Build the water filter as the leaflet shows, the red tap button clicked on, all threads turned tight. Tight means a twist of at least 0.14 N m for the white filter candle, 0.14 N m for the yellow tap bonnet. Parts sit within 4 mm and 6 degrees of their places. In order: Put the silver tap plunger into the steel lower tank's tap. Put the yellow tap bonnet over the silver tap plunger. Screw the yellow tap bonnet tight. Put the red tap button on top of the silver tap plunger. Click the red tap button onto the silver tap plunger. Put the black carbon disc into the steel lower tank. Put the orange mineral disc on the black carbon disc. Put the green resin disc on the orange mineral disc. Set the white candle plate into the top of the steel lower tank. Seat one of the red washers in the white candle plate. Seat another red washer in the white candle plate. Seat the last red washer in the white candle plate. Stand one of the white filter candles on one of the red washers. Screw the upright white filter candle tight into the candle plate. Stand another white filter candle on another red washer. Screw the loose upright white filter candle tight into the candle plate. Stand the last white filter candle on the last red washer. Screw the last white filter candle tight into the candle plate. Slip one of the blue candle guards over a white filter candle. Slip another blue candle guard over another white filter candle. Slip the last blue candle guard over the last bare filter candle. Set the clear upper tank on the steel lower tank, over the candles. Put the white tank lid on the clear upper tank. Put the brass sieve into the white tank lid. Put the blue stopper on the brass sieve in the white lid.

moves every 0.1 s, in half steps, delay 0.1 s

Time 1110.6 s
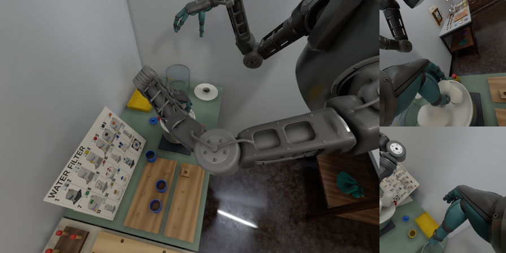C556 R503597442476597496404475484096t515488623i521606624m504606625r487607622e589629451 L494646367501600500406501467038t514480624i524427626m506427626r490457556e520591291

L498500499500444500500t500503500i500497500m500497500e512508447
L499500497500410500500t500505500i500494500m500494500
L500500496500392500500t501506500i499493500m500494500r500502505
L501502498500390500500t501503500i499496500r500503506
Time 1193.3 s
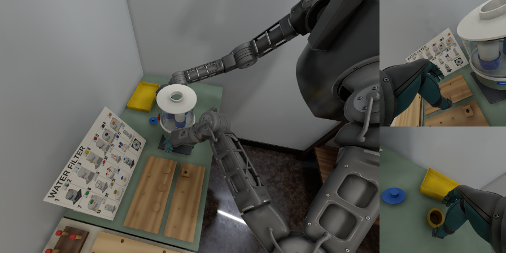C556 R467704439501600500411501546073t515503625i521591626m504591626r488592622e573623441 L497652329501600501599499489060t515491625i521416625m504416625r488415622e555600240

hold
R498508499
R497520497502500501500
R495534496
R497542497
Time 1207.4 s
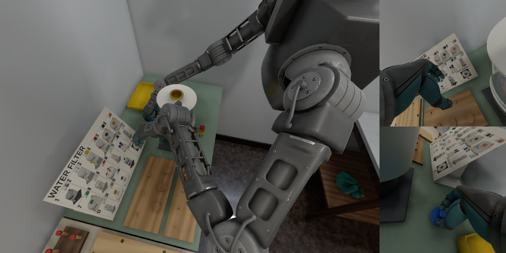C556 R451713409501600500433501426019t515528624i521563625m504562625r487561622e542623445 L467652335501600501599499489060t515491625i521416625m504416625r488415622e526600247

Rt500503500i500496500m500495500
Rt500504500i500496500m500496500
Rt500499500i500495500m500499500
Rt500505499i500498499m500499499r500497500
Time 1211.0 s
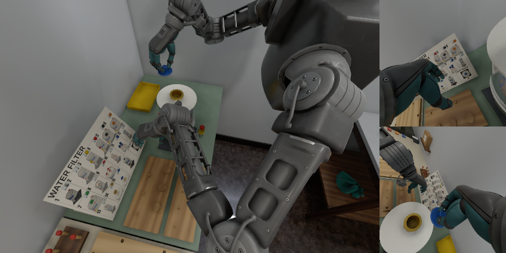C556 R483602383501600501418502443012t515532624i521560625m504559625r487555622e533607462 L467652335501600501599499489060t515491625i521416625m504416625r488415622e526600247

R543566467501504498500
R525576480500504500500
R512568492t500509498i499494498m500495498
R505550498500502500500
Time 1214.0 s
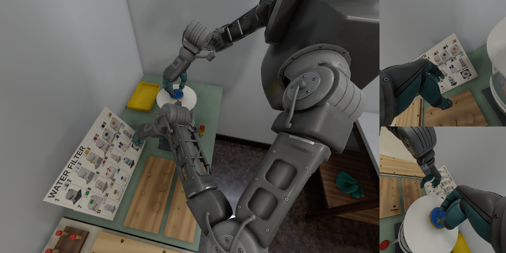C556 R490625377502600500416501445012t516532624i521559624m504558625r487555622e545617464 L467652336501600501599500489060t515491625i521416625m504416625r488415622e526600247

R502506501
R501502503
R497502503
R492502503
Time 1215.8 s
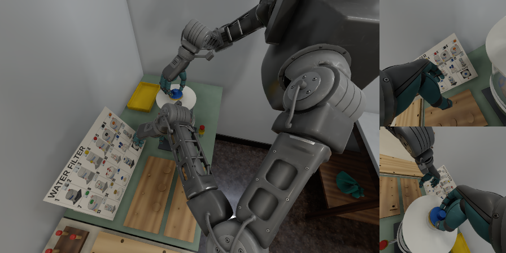C556 R489625378502600500416501445033t515523625i521571625m504571625r487569622e545617464 L467652335501600501599499489060t515491625i521416625m504416625r488415622e526600247

hold
Rt500505499i500499500m500500499r500497500 L505492498501504509500
Rt501510498i500495499m500497499r500500499 L508486497503510519500
Rt500500499i500498500m500497500 L514482492504514527500
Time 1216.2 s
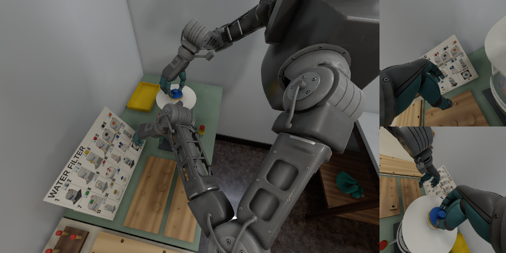C556 R489625378501600500416501445027t515528624i521570626m504570625r487567622e545617464 L467650335494600502599506485060t515491625i521416625m504416625r488415622e527598245

Rt500497501i500498500r500501500 L517482489507516533500
Rt500495501 L520482488508516535500
Rt500498501 L522484487508518535500
L521484489510518536500
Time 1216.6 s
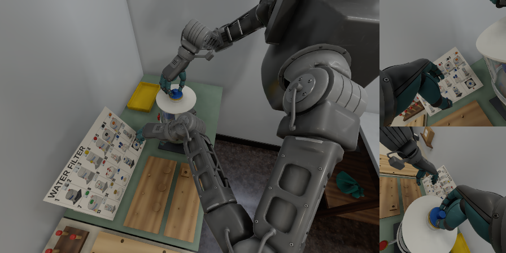C556 R489625378502600500416501446028t515526624i521568626m504568625r487569622e545617464 L470646333471595509592530475060t515491625i521416625m504416625r488415622e535592237

L520486486510518534500
L520488486512518535500
Rt500499500 L520488486513518533500
L522490487515518534500
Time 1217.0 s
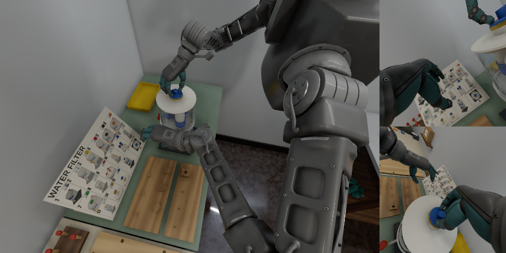C556 R489625378502600500416501446027t515526625i521568626m504568625r487568622e545617464 L473643331453586519580551469060t515491625i521416625m504416625r488415622e541585232

L520490486515516534500
Rm500501500 L523494485514516529500
L520494486514514525500
L514500491512512520500
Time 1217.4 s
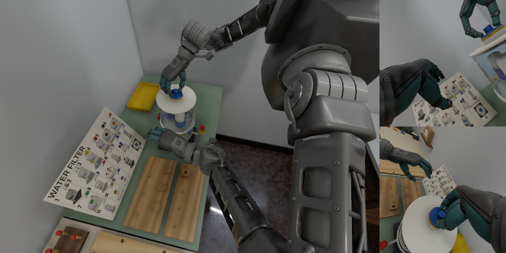C556 R489625378502600500416501446028t515525625i521568626m504568625r487568622e545617464 L478641328438570535562571466060t515491625i521416625m504416625r488415622e545578229

Rt500499499i500500499 L510506497509508514500
L504506500
L503502499501502503500
Rm500499500
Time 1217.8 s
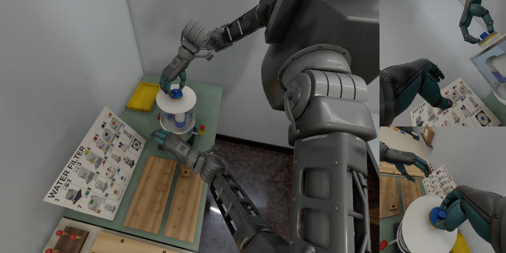C556 R489625378502600500416501446029t515525624i521568625m504569625r487568622e545617464 L479641328435565540556576467060t515491625i521416625m504416625r488415622e546579229

Rt500501501i500500501 L500500500
hold
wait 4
R503500499 L502502501
R505496498t500506500i500495500m500495500r500495500
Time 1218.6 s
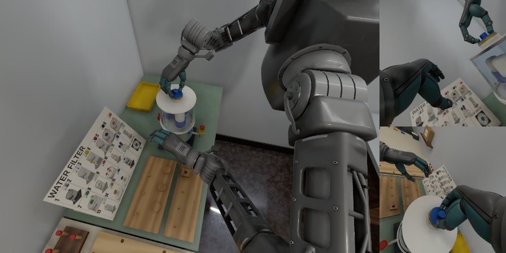C556 R489625378502600500416501446028t515525625i521568625m504568625r487568622e545617464 L479641328435565540556576467060t515491625i521416625m504416625r488415622e546579229

R505496498
R503496499t500506500i500494500m500495500r500495500
Rt500505500i500494500m500495500r500495500
Rt500505500i500494500m500495500r500495500
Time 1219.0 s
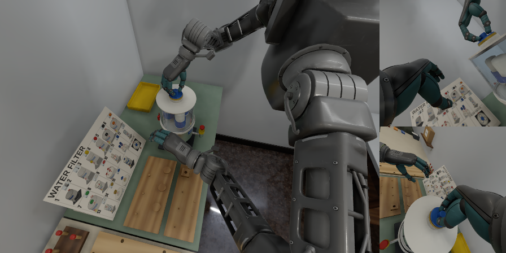C556 R490624378502600500416502445015t515532625i521562626m504562625r487562622e544617464 L479642328435565540556576467060t515491625i521416625m504416625r488415622e546579229

Rt500501500i500498500m500499500r500494500
Rt500506498i500497499m500500499r500495500
Rt501511497i500495498m500499499
Rt501513495i499493497m500497498
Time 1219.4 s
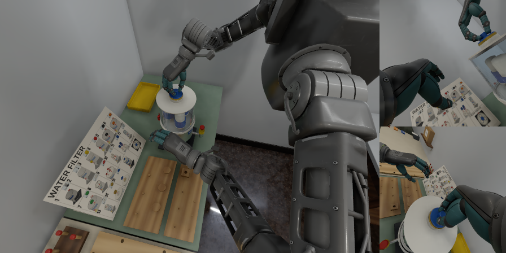C556 R490624378502600500416502445013t515533625i521561626m504562625r487556622e544617464 L479642328435565540556576467060t515491625i521416625m504416625r488415622e546579229

Rt501512496
R502500501i499492497m500495498r500499500
hold
R503500499
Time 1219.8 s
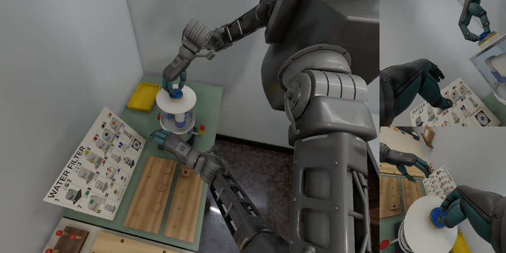C556 R490624378502600500416502445012t515534624i521561625m504561625r487555622e544617464 L479642328435565540556576467060t515491625i521416625m504416625r488415622e546579229

hold
Rt501509497i500494498m500497499
Rt500503500i500498500m500499500
Rt500499500i500501500m500501500r500501500
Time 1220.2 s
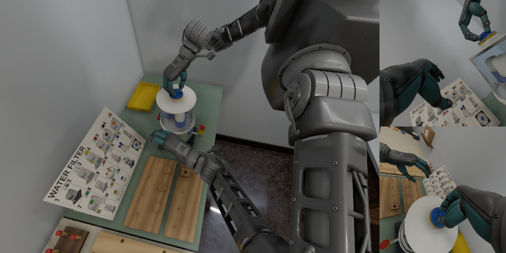C556 R491624378502600500416502446012t515533624i521560625m503561625r487555622e544617464 L479642328435565540556576467060t515491625i521416625m504416625r488415622e546579229

Rt500497500i500503500m500503500r500504500
Rt500495500i500505500m500505500r500506500
Rt500493500i500507500m500507500r500512500
Rt500495500i500505500m500504500r500511500
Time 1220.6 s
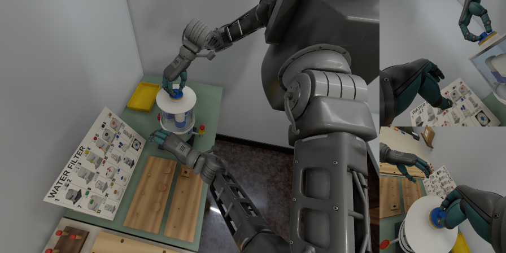C556 R491624378502600500416502445021t515529624i521565626m503565625r487559622e544617464 L479642328435565540556576467060t515491625i521416625m504416625r488415622e546579229

hold
Rm501500500
hold
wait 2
R500474500
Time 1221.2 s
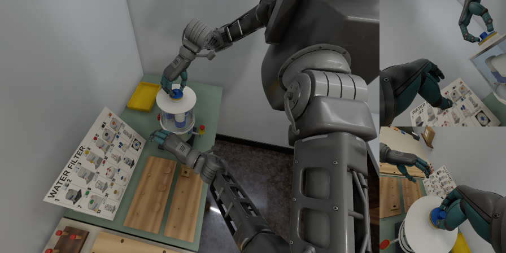C556 R491624378502600500416502445028t515525624i521569626m504569625r487569622e544617464 L479642328435565540556576467060t515491625i521416625m504416625r488415622e546579229

R503446499
R510426487
R523426468t500494500i500506500m500506500r500506500
R543436444t500482500i500517500m500518500r500516500e444478446
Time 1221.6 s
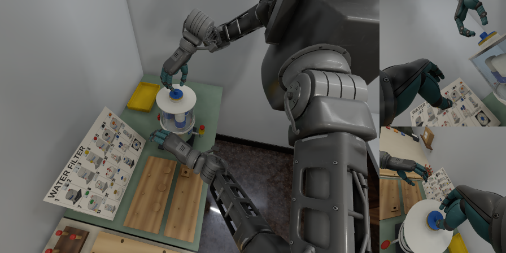C556 R492613376502600500416501446029t515525624i521569626m504569625r487569622e537613459 L479642328435565540556576467060t515491625i521416625m504416625r488415622e546579229

R557448426t500480500i500519500m500520500r500518500e437466441
R568460415r500514500e431446447
R568472413m500505500e430430449
R564486418e438430454
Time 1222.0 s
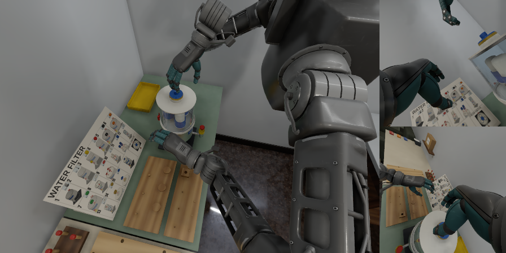C556 R504603361501600501416501446068t515505624i521588626m504589625r487588622e523603448 L479642328435565540556576467060t515491625i521416625m504416625r488415622e546579229

R558498428e451438455
R544508448e467450470
R528514466e478462485
R513510484e489478496
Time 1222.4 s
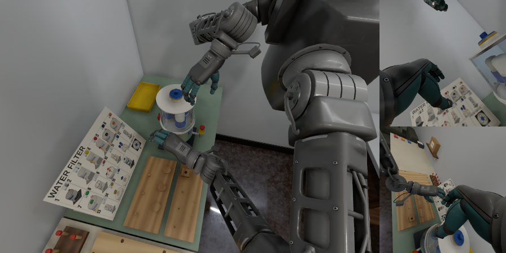C556 R514602348501600501416501446070t515504624i521589626m504589625r487590622e516594442 L479642328435565540556576467060t515491625i521416625m504416625r488415622e546579229

hold
hold
hold
hold
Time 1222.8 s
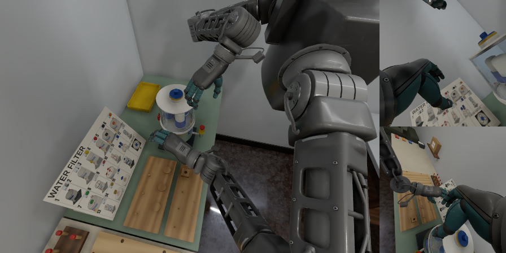C556 R515604346501600500416501446070t515504624i521589626m504589625r487590622e515591441 L479642328435565540556576467060t515491625i521416625m504416625r488415622e546579229

hold
hold
hold
hold
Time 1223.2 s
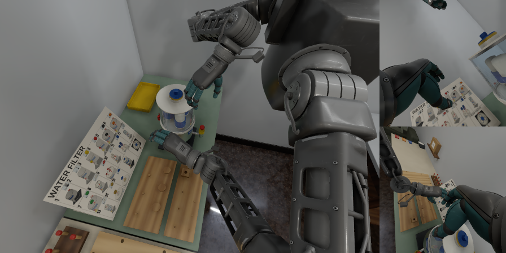C556 R515604346501600500416501446070t515504624i521589626m504589625r487590622e515591441 L479642328435565540556576467060t515491625i521416625m504416625r488415622e546579229

hold
hold
hold
hold
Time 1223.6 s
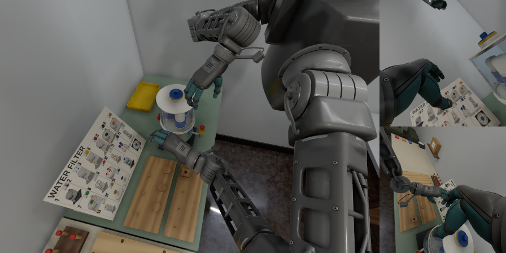C556 R515604346501600500416501446070t515504624i521589626m504589625r487590622e515591441 L479642328435565540556576467060t515491625i521416625m504416625r488415622e546579229

done
